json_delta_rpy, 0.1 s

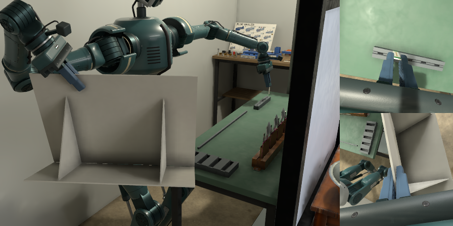R 259 -557 392, 37 46 -81, 47 -84 -26, 3. L 350 703 106, 26 0 -96, 0 -100 0, 11. Base. Camera 915 -1136 623, -52 78 -34, 84 55 -1

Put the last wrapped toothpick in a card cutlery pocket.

{"right": {"grip": 0.00}, "left": {"position": {"x": 10.4, "y": -20.3, "z": 3.1}, "grip": 0.08}}
